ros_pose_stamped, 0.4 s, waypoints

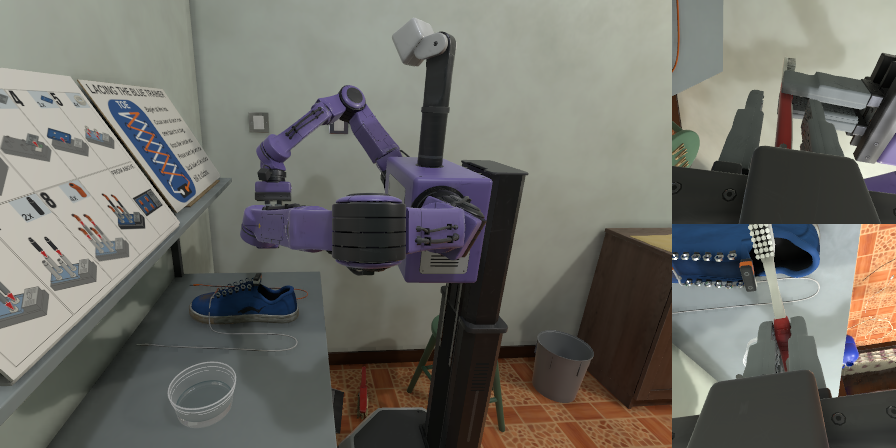R 450 -43 250, -1 35 -94, -100 -4 0, 13. L 448 -5 256, 3 -93 -37, 2 -37 93, 34. Base. Camera 321 885 567, -4 -95 -31, -100 4 2
right_pose: {position: {x: 0.4500, y: -0.0431, z: 0.2496}, orientation: {x: -0.709, y: 0.683, z: 0.126, w: 0.122}}
right_gripper: {position: 0.0128}
left_pose: {position: {x: 0.4478, y: -0.0047, z: 0.2557}, orientation: {x: 0.827, y: 0.015, z: 0.007, w: 0.563}}
left_gripper: {position: 0.0338}
base: {forward: 0.0000, left: 0.0000, turn_left: 0.000}

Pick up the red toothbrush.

right_pose: {position: {x: 0.4501, y: -0.0433, z: 0.2496}, orientation: {x: -0.709, y: 0.683, z: 0.126, w: 0.122}}
right_gripper: {position: 0.0003}
left_pose: {position: {x: 0.4482, y: -0.0052, z: 0.2560}, orientation: {x: 0.829, y: 0.014, z: 0.009, w: 0.559}}
left_gripper: {position: 0.0000}
